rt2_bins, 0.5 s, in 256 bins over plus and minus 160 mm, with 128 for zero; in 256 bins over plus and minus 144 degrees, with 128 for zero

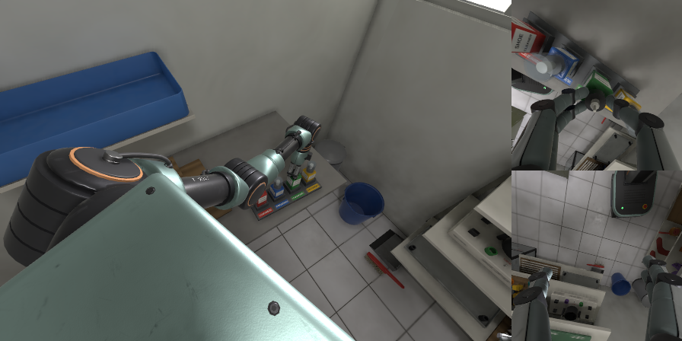R 376 -404 367, 0 0 -100, 0 100 0, 126, tips 0 -75 146, 12 74 147, -12 74 147. L 602 245 144, -1 0 -100, 98 18 -1, 24, tips 0 21 146, 12 -19 146, -12 -21 147. Base. Head 40 55. Camera 109 45 875, 44 37 -82, 64 -77 0

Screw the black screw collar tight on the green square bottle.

0 128 128 128 128 128 128 0 128 128 128 128 128 128 128 128 128 127 129 128 128 128 175 185 128 132 128 128 124 128 128 125 127 128 128 128 128 128
